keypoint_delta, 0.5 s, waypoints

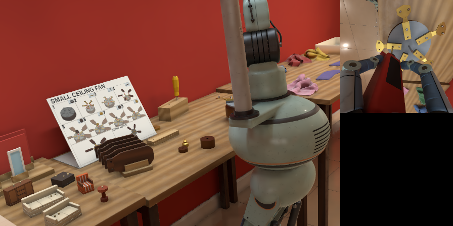R 351 372 1803, 3 100 4, -36 -2 93, 30, tips 0 -40 145, 11 11 144, -8 11 142. Base. Camera 617, -3 29 96, 99 11 0

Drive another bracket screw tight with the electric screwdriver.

R500505500494499513505500485t500544477i477469472m508471486 B500500500
